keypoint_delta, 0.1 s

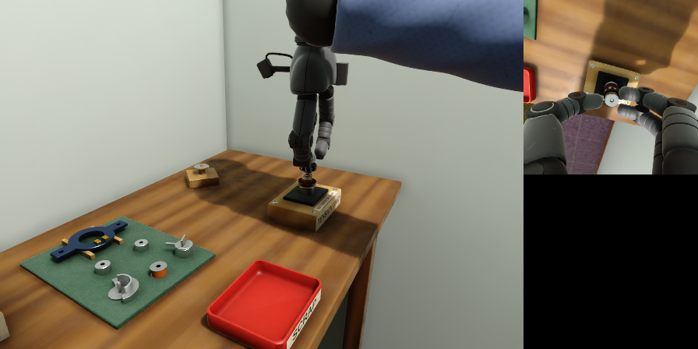R 78 193 557, 0 100 1, 32 -1 95, 23, tips 0 -23 159, 15 22 160, -15 22 160. Base. Camera 289, 0 37 93, 100 -1 0

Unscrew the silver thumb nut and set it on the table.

R500500500479499505516499494t500500500i500500500m500500500 B500500500
